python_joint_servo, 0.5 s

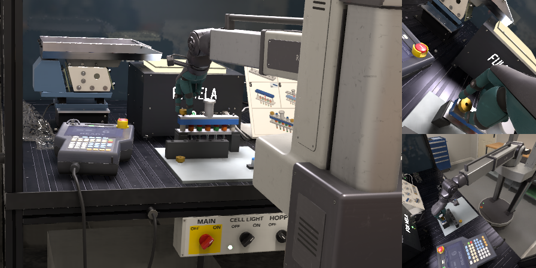R joints -10 87 228 -8 -51 13, 856 144 132, 0 0 -100, 100 0 0, 0, tips 1 35 122, 29 58 122, 7 34 79, -8 29 73, -17 32 63. Torso joints 673. Base. Camera -930 640 509, 93 -29 -23, -28 -96 6
arm.servo_j([-0.181, 1.515, 0.228, -0.136, -0.883, 0.231])
arm.gripper.move(0.000)
arm.move_thumb(0.001, 0.035, 0.122)
arm.move_index(0.029, 0.058, 0.122)
arm.move_middle(0.007, 0.034, 0.079)
arm.move_ring(-0.008, 0.029, 0.073)
arm.move_little(-0.017, 0.032, 0.063)
torso.move(0.673)
base.move(0.000, 0.000, 0.000)

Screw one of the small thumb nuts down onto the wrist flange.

arm.move_thumb(0.016, 0.047, 0.119)
arm.move_index(0.021, 0.049, 0.119)
arm.move_middle(0.006, 0.034, 0.081)
arm.move_ring(-0.008, 0.030, 0.074)
arm.move_little(-0.017, 0.032, 0.064)
